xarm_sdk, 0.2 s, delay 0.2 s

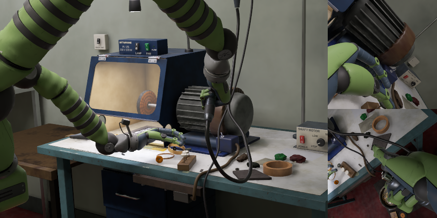R 572 -422 270, 4 85 -53, 64 -43 -64, 0, tips 73 113 91, 22 34 57, 5 35 55. L 849 -177 74, 32 -93 -17, -95 -31 -11, 22, tips 15 -23 147, 23 -59 144, 6 -60 144. Camera -623 -1242 565, 78 60 -20, 60 -80 -4
right.set_servo_cartesian([572.5, -422.1, 269.8, -129.7, -33.9, 22.3])
right.set_gripper_position(0)
right.move_thumb(72.5, 112.7, 90.9)
right.move_index(22.1, 33.9, 57.0)
right.move_middle(5.2, 35.4, 54.8)
left.set_servo_cartesian([848.7, -176.5, 73.8, -148.5, -78.2, -103.0])
left.set_gripper_position(156)
left.move_thumb(15.2, -22.8, 146.6)
left.move_index(23.1, -59.3, 144.3)
left.move_middle(5.9, -59.7, 143.7)

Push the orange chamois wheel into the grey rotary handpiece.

right.set_servo_cartesian([572.4, -422.5, 270.1, -130.0, -33.6, 22.4])
right.move_thumb(73.4, 112.0, 91.2)
right.move_index(22.4, 41.6, 56.2)
right.move_middle(5.2, 37.1, 53.4)
left.set_servo_cartesian([840.4, -162.6, 80.8, -155.7, -62.5, -104.7])
left.set_gripper_position(272)
left.move_thumb(15.2, -14.0, 146.6)
left.move_index(23.1, -67.1, 144.3)
left.move_middle(5.9, -67.5, 143.7)
